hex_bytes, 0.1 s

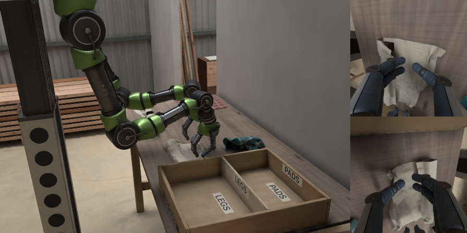R 79 627 1223, -33 94 -8, -92 -34 -20, 14, tips 0 -17 145, 12 15 146, -12 15 147. L 46 629 1400, -35 93 -7, 91 36 22, 14, tips 0 16 146, 12 -15 146, -12 -15 146. Base. Camera 685, -2 35 94, 100 4 0

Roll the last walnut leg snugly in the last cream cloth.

8047F27FC85B8047FEE2B8008008008008008008008008008038197FA7AC7FD7FAE1D800800800800800800800800800800800800
